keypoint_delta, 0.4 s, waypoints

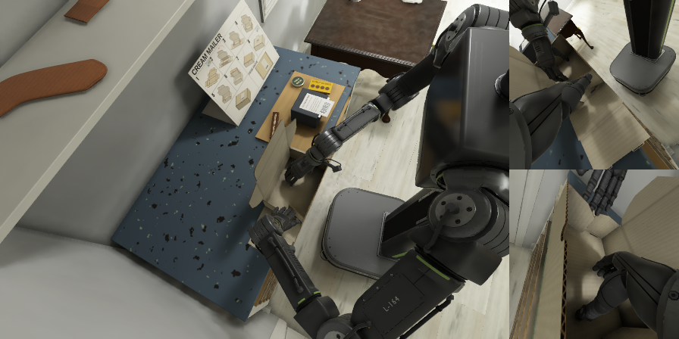R 43 945 371, -4 100 6, -89 -1 -46, 70, tips 11 -3 104, 18 81 105, 3 78 105, -10 81 102, -23 81 89. L -37 889 157, -15 95 -26, -47 -30 -83, 25, tips 46 -88 62, 22 -121 81, 3 -129 85, -15 -122 82, -34 -103 71. Base. Camera 1759, -13 91 40, 99 14 0

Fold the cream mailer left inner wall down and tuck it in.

R501510501497499500505501505t502503500i500498501m500502501r500499500l500500500 L506497405543511508513501512t500501500i500500500m500500500r500501500l500500500 B500500500
